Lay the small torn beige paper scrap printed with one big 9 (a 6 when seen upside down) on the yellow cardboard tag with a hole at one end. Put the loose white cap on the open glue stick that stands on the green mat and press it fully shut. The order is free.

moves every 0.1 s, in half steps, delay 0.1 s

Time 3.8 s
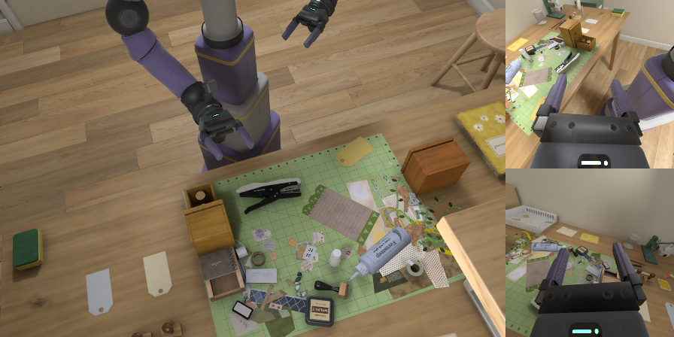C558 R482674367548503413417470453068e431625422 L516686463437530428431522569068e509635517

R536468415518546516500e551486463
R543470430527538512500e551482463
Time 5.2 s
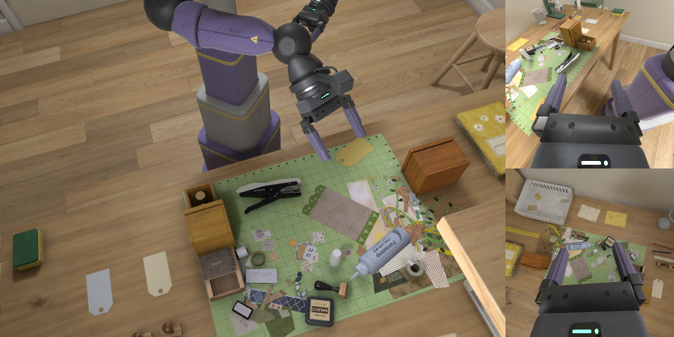C558 R531639347545563437421496439068e458605401 L516686463437530428431522569068e509635518

R511480508503492495500
R503490506
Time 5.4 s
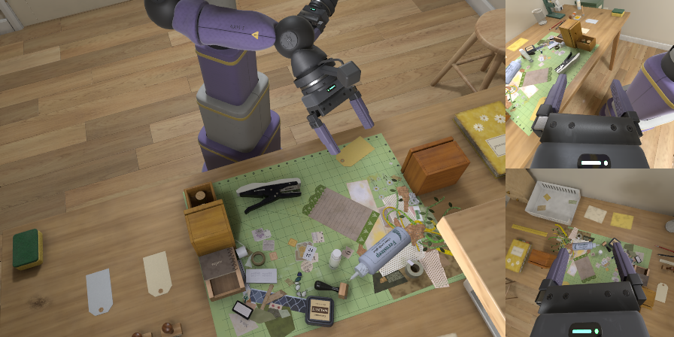C558 R534636347549563440423500436068e459604400 L516686463437530428431522569068e509635518

hold
hold
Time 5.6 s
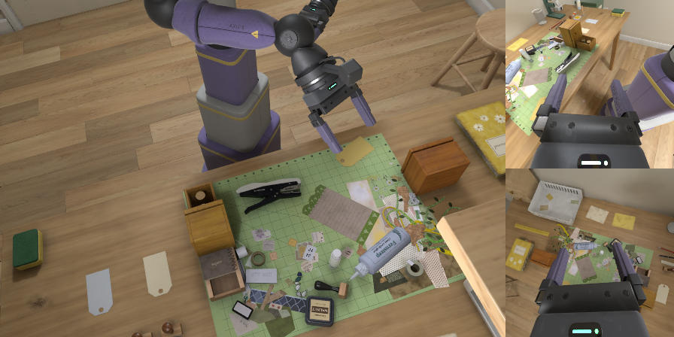C558 R534635348550563441424500435068e459604400 L516686463437530428431522569068e509635518

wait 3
R496496507
R495496509
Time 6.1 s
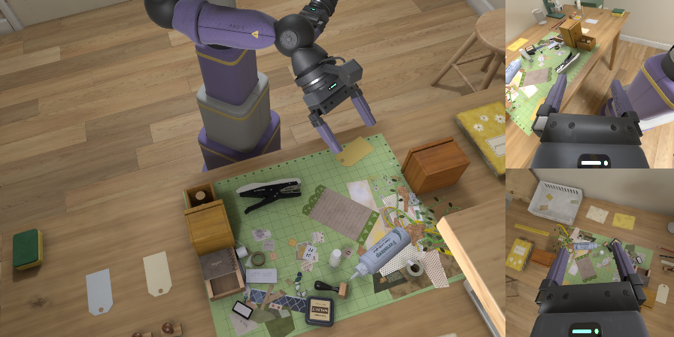C558 R534635348550563441424500435068e459604400 L516686463437530428431522569068e509635518

hold
hold
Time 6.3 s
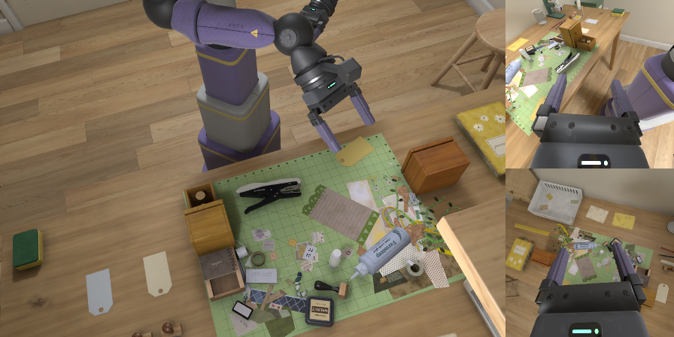C558 R534635348550563441424500435068e458604400 L516686463437530428431522569068e509635518

hold
R498500504 L498498504
R497504505e504506500 L498504504e505506496
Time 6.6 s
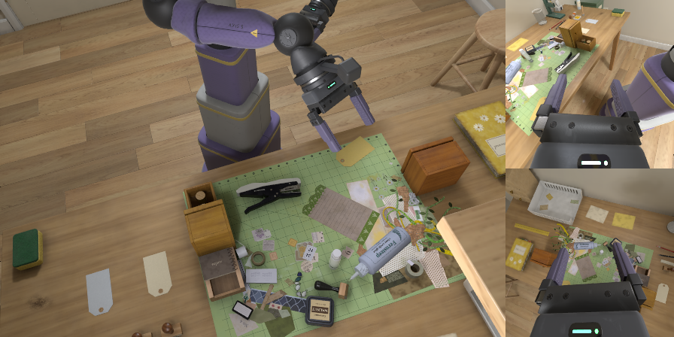C558 R534635348550563441424500435068e458604400 L516686463437530428431522569068e509635518

R497512505e505512498 L498512504e505514496
R498518504e505518498 L498518504e505520496
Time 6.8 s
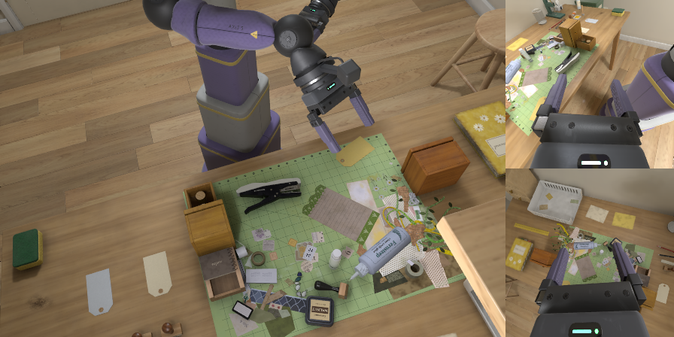C558 R534636348550563441424500435068e458604400 L516688463437530428431522569068e509635518

R498524504e507524499 L499524502e505526496
R498530504e507532499 L499530502e505532496
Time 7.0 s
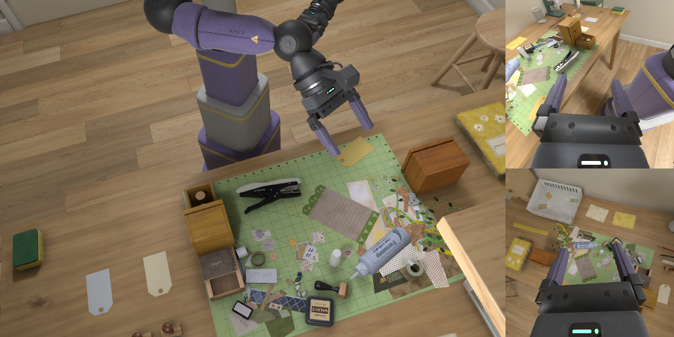C558 R534639348550563441424500435068e458606399 L516690463437530428431522569068e509638517

R497534505e507538499 L498534504e503536495
R497540505e506540501 L498540504e509536491
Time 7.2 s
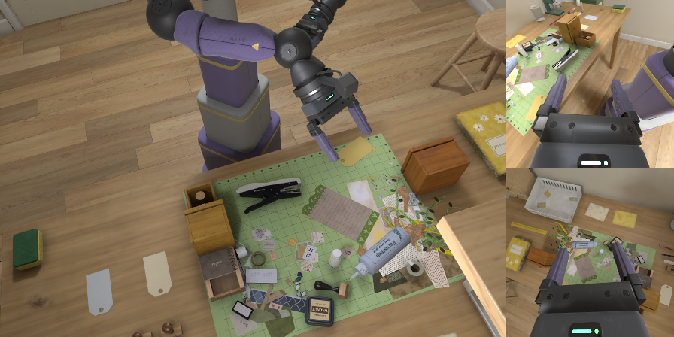C558 R534643348550563441424500435068e458610399 L516694463437530428431522569068e509641517

R498546504e506540501 L498546504e517532489
R498546504e509540500 L499546502e518532487
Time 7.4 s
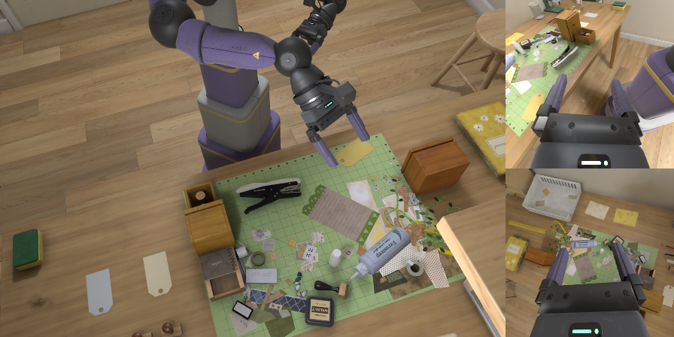C558 R533648348550563441424500435068e458614399 L516699463437530428431522569068e509645517

R500540504e507540499 L499540502e507536495
R500538504e507540499 L498538504e504540497
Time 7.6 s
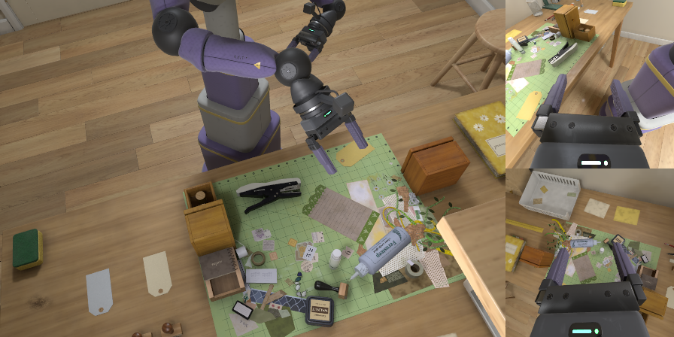C558 R534654348550563441424500435068e458618399 L516705463437530428431522569068e511649516

R497536505e504540500 L497538505e502540496
R497536505e504540500 L498536504e502540496
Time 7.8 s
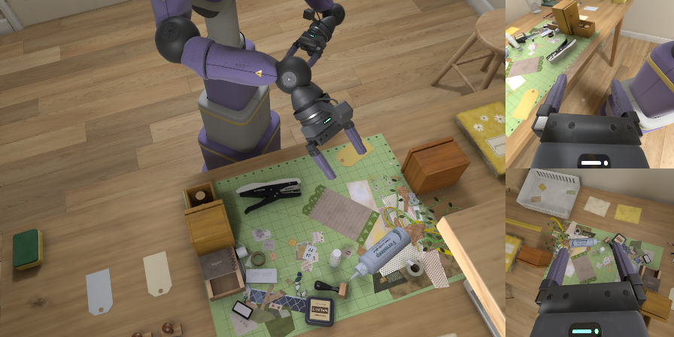C558 R534658348550563441424500435068e458623399 L516709463437530428431522569068e511654516

R498538504e507540499 L499536502e504538497
R498538504e507540499 L498538504e506538497
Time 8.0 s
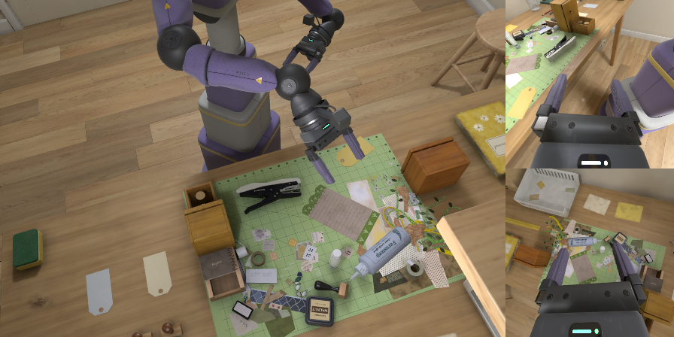C558 R534663348550563441424500435068e458627399 L516714463437530428431522569068e510659516

R498536504e505538498 L498536504e504538497
R498534504e505538498 L498534504e501538498
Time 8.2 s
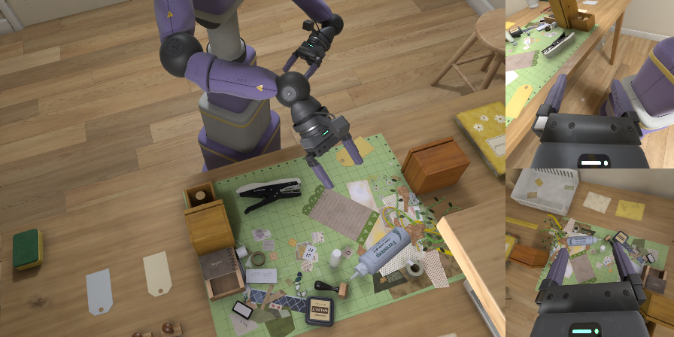C558 R534667348550563441424500435068e458632399 L516718463437530428431522569068e510663516

R498534504e505538498 L498534504e501538498
R497534505e505538498 L499536502e501540498
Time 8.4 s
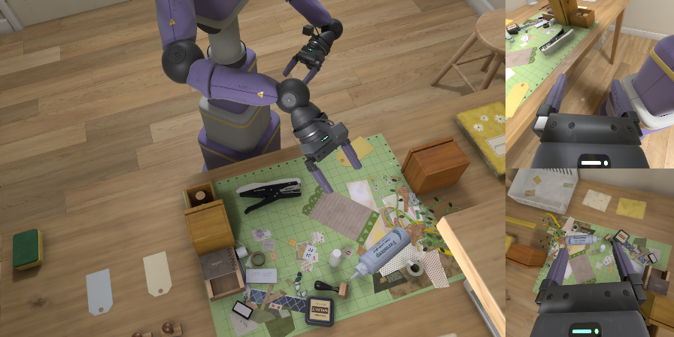C558 R534671348550563441424500436068e458636399 L516722463437530428431522569068e510668516

R500538504e505542498 L497538501e504540497
R498540504e507542499 L498538504e504540497
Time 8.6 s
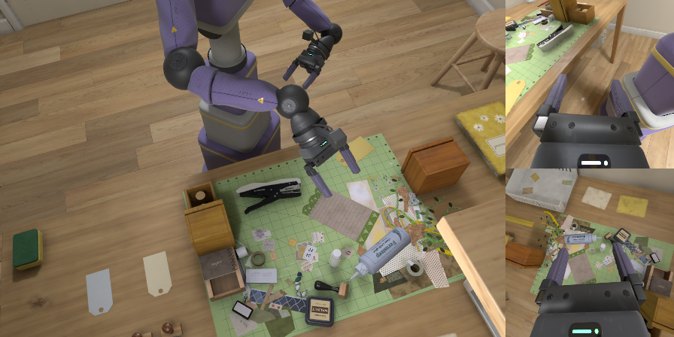C558 R534676348550563441424500435068e458640398 L516727463437530428431522569068e510672516

R498536504e505540498 L498538504e504540497
R498538504e505542498 L498540504e505538496
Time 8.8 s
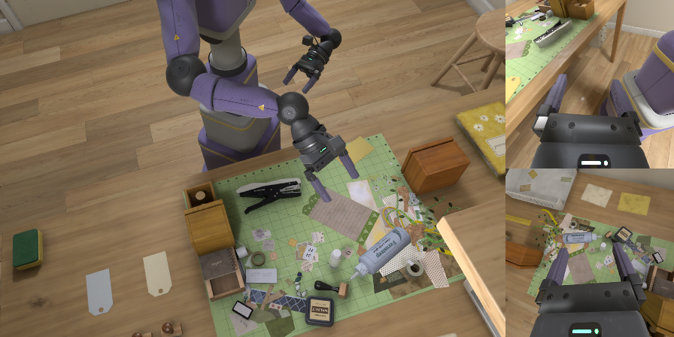C558 R534680348550563441424500435068e458645398 L516731463437530428431522569068e510677516

R498540504e507542499 L498538504e505540496
R498538504e505540498 L499536502e504540497
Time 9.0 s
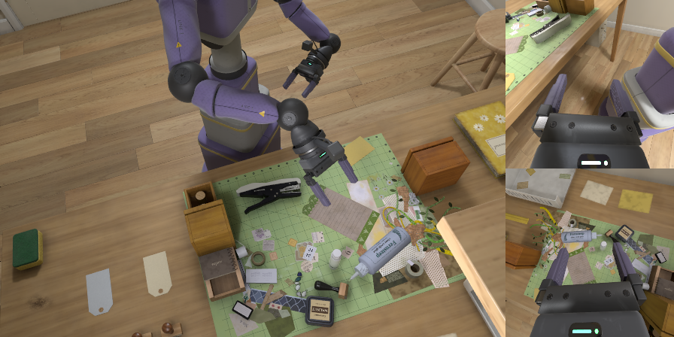C558 R534685348550563441424500435068e458649398 L516736463437530428431522569068e510682516

R498536504e505538498 L499536502e501540498
R498536504e505540498 L498536504e501542498
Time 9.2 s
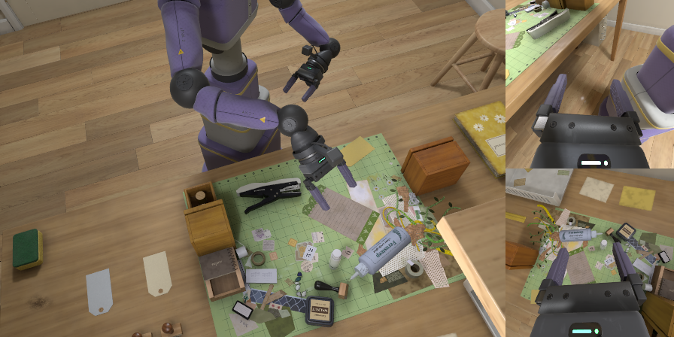C558 R534690348550563441424500436068e458653398 L516740463437530428431522569068e509686516

R498536504e505540498 L498536504e500542500
R498538504e505542498 L499538502e504540497
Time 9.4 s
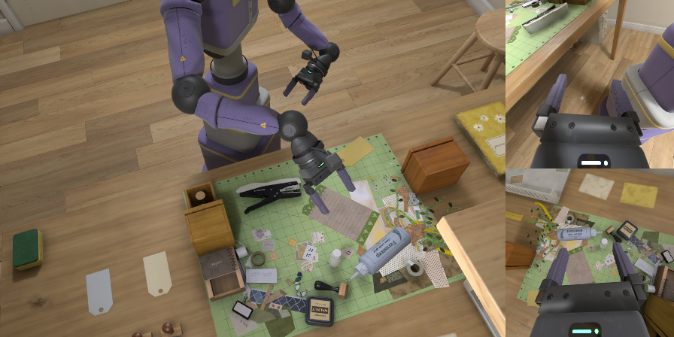C558 R534694348550563441424500435068e458658397 L516745463437530428431522569068e509691516

R500538504e505542498 L499538502e504540497
R498538504e505540498 L499538502e504540497
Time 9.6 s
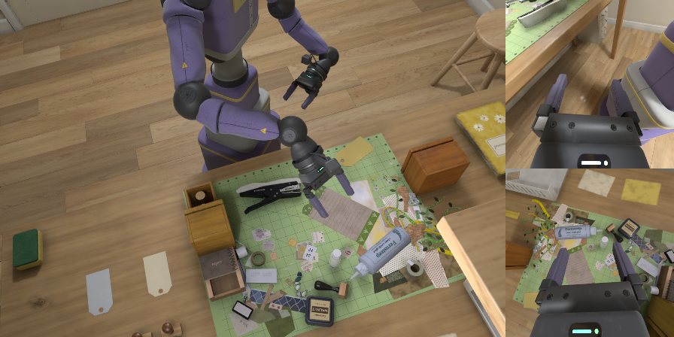C558 R534698348550563441424500435068e457662397 L516749463437530428431522569068e509696516

R498536504e505540498 L498538504e501540498
R498538504e505540498 L498538504e504540497
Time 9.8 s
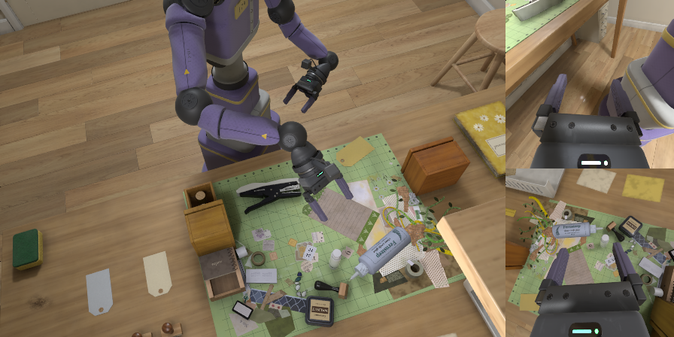C558 R534703348550563441424500435068e457667397 L516754463437530428431522569068e509701516

R498536504e505540498 L499536502e501540498
R498536504e505540498 L499536502e501542498
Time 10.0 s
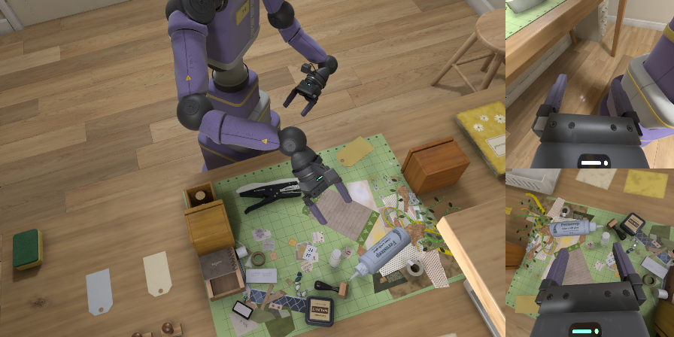C558 R534708348550563441424500435068e457671396 L516758463437530428431522569068e508705516

R498540504e505542498 L498540504e504540497
R498538504e505540498 L498538504e504540497
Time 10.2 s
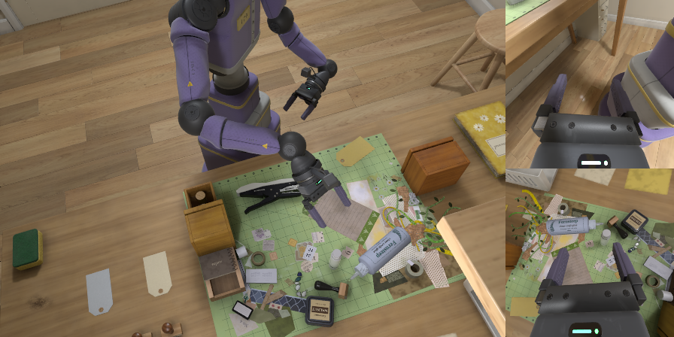C558 R533712348550563441424500436068e457675396 L516763463437530428431522569068e508710517

R498534504e505538498 L499536502e501540498
R498536504e506540497 L497536501e501540498
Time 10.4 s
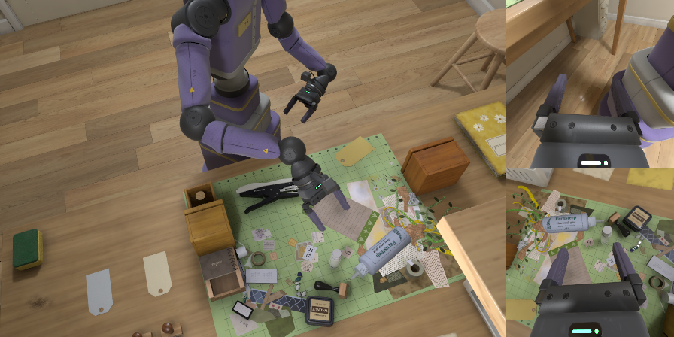C558 R534716348550563441424500435068e457680396 L516767463437530428431522569068e508715517

R499536502e506540497 L499536502e503540499
R499536502e506540497 L499538502e504540497
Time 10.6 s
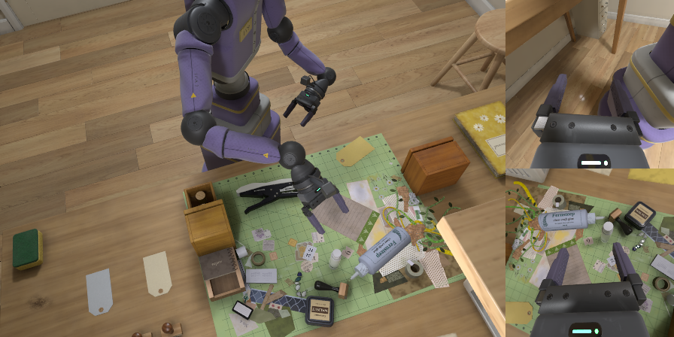C558 R533721348550563441424500436068e457684395 L516771463437530428431521569068e508719517

R500536504e504540497 L499536502e501540498
R498534504e504538497 L499536502e501540498
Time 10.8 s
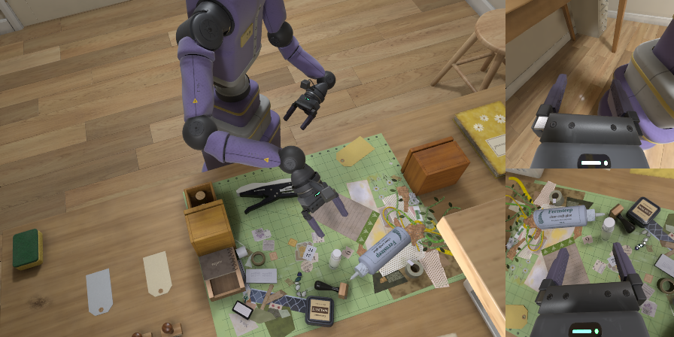C558 R534726348550563441424500435068e457690395 L516777463437530428431522569068e507726517

R498534504e505538496 L499534502e501540498
R498530504e505536496 L499530502e497542501
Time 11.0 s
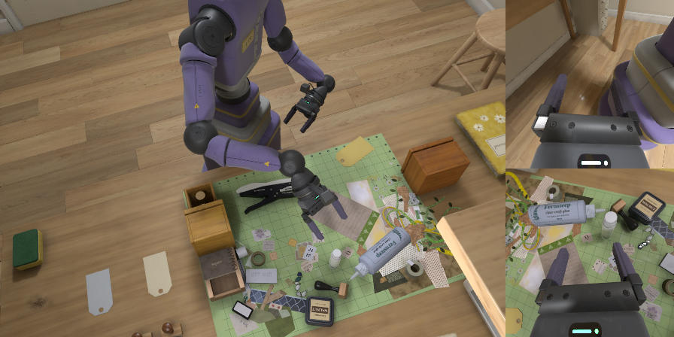C558 R534729348550563441424500435068e457692395 L516780463437530428431522569068e507729517

R498524504e503536495 L499526502e494542503
R498518504e504528497 L499520502e497532501
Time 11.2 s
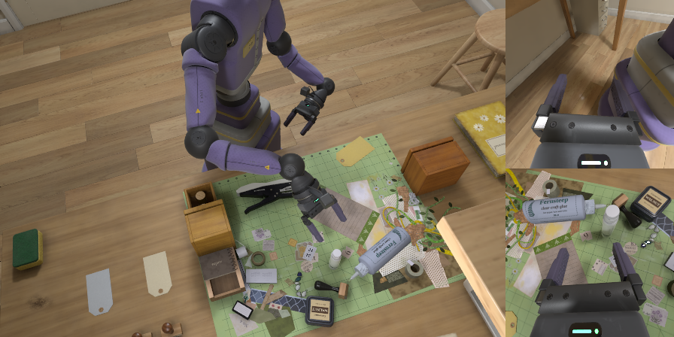C558 R533733348550563441424500436068e456696394 L516783463437530428431522569068e507733517

R499512502e505518498 L499514502e503518499
R499506502 Le505508496
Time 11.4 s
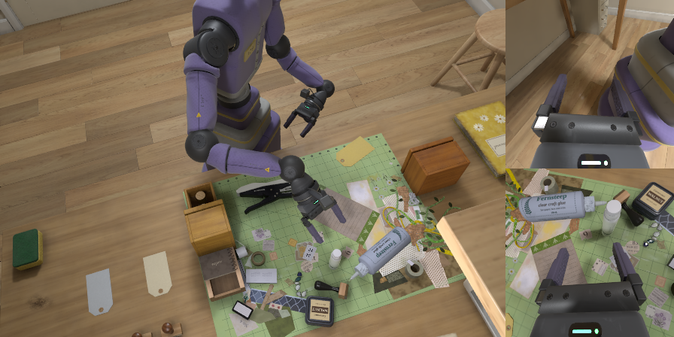C558 R534734348550563441424500435068e456699394 L516785463437530428431522569068e506737518

hold
R498500504
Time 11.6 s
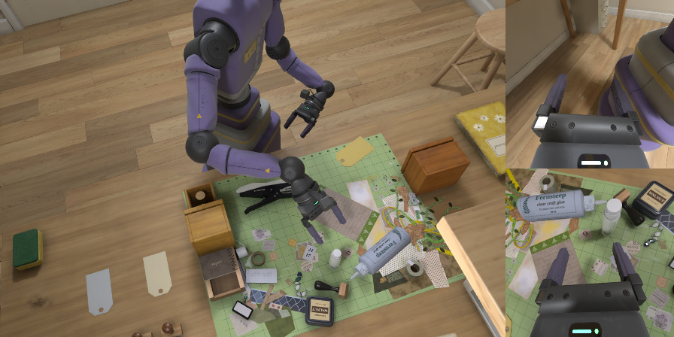C558 R534735348550563441424500435068e456700393 L516786463437530428431522569068e505738518

hold
L499500502
hold
R498502504 L499502502
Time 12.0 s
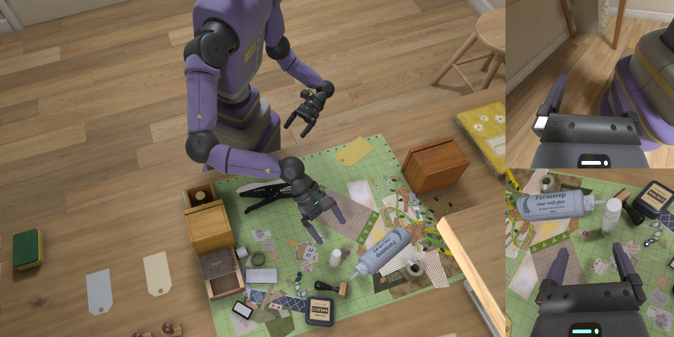C558 R534735348550563441424500435068e456700393 L516786463437530428431522569068e505738518

R498514504e505512498 L498514504e505514498
R499528502e506524497 L498526504e503528499
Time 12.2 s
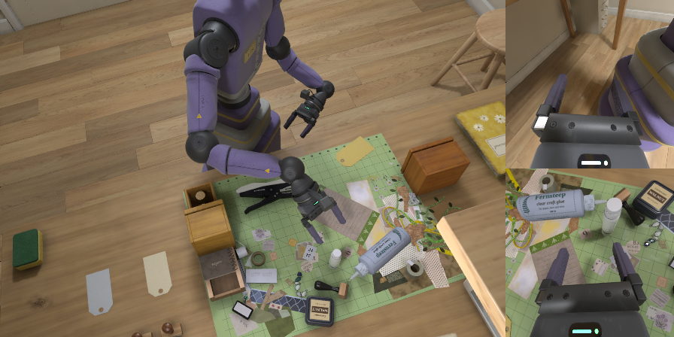C558 R534735348550563441424500435068e456700394 L516786463437530428431522569068e506738518

R499528502e505528496 L499528502e503534499
R498516504e504520497 L500520500e503524499
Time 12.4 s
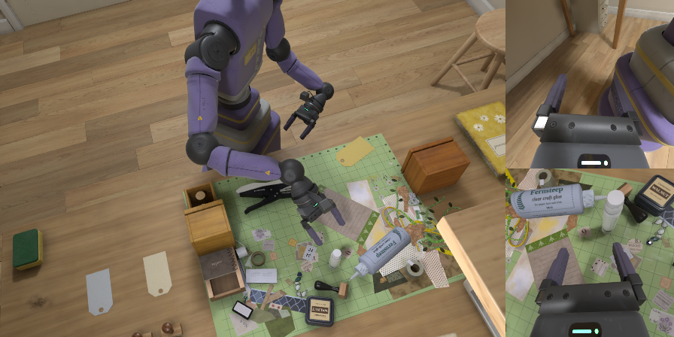C558 R533739348550563441424500435068e456702393 L516789463437530428431522569068e506741518

Re505508498
hold
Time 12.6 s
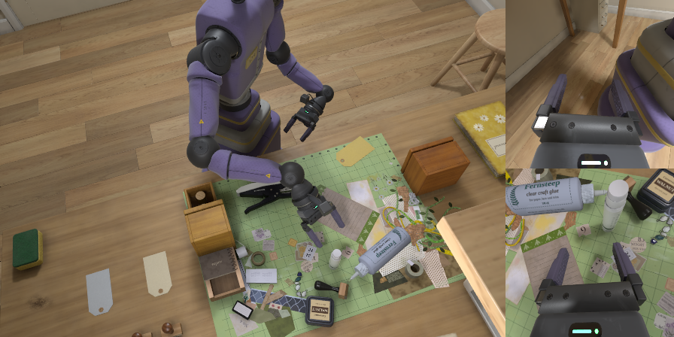C558 R534741348550563441424500435068e456705393 L516792463437530428431522569068e505744518

hold
hold
